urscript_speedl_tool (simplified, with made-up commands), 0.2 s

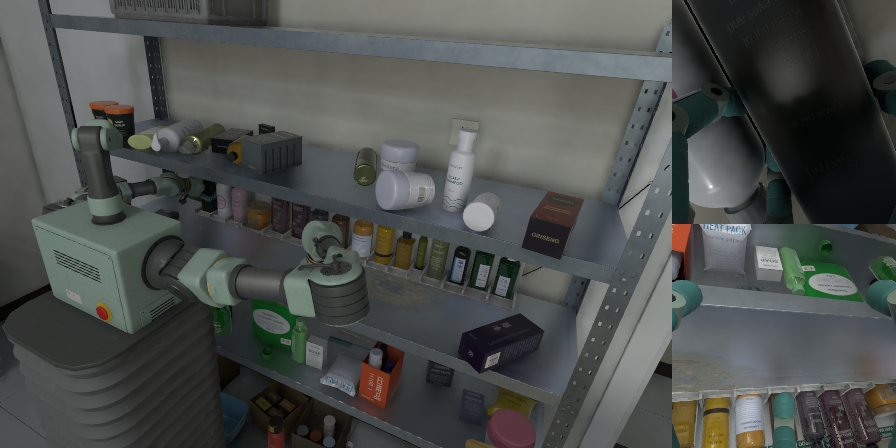R -30 669 931, -9 92 37, -72 -32 61, 118, tips 0 -67 147, 58 33 147, -58 34 147. L -508 672 1687, 48 33 82, -87 4 49, 65, tips 0 64 145, 25 -17 145, -20 -18 144. Base. Camera 1766, 2 44 90, 100 -5 0

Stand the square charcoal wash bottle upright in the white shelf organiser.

right: speedl(in_tool([0.000, 0.000, 0.000, 0.00, 0.00, 0.00]), a=5)
right: rq_move(43)
right: set_thumb([0.000, 0.000, 0.000])
right: set_index([0.000, 0.000, 0.000])
right: set_middle([0.000, 0.000, 0.000])
left: speedl(in_tool([-0.001, 0.008, -0.004, 0.00, 0.00, 0.00]), a=5)
left: rq_move(77)
left: set_thumb([0.000, 0.049, 0.000])
left: set_index([0.133, -0.072, 0.007])
left: set_middle([-0.135, -0.069, 0.005])
set_base([0.000, 0.000, 0.00])
